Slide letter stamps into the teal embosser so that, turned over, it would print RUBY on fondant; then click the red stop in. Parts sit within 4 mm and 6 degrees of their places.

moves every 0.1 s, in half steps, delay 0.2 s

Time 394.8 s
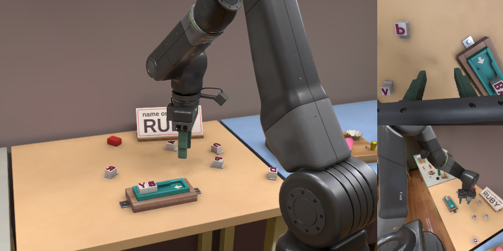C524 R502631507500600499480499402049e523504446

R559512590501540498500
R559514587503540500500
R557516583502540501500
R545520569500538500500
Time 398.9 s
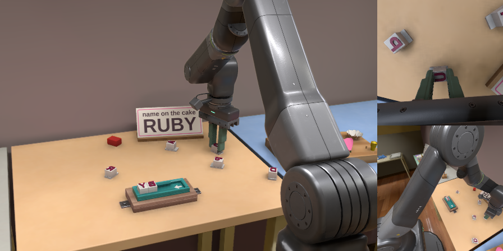C524 R523645540500600500430500571022e530522474

R478428447500464500500
R469438430498460499500
R466452420498460499500
R463468415500460500500
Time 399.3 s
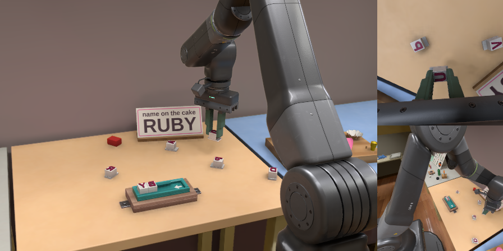C524 R520630532500600500414499551022e531512464

R461478411500460500500
R460486408500460500500
R460492408499462502500
R460500408499462502500
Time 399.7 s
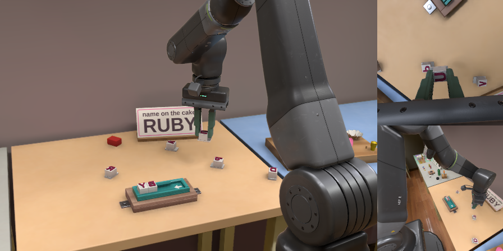C524 R512623514500600501403500523022e530503449

R462508409500460500500
R462516409498460499500
R466524414497460500500
R473530433499460502500
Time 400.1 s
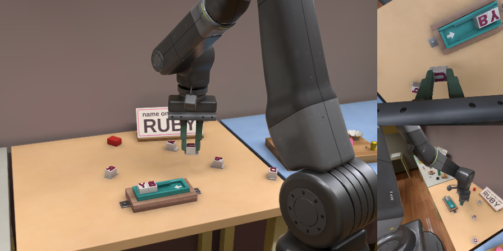C524 R503624494500600501400500493022e529498437

R482534455500458500500
R490522477500446500500
R498508493499432502500
R503498500499420502500
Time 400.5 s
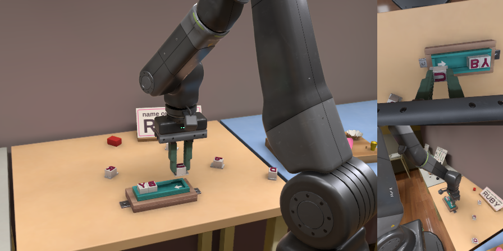C524 R498631481501600500407501462022e524498432

R503498500500410500500
R501498498500406500500
R501498498500406500500
R502498501502406501500
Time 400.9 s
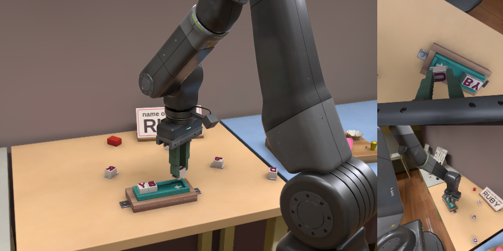C524 R497631481500600500447500415022e524498433

R502500501502406501500
R501500498500418500500
R501498498500434500500
R501498498500462500500
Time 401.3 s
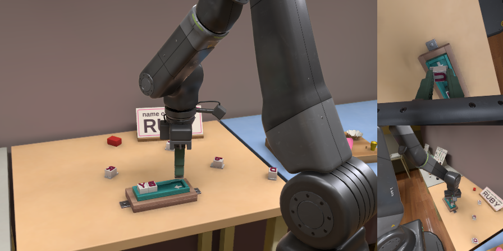C524 R497631481500600500513500401022e524498433

R501498498500486500500
hold
hold
R503510500
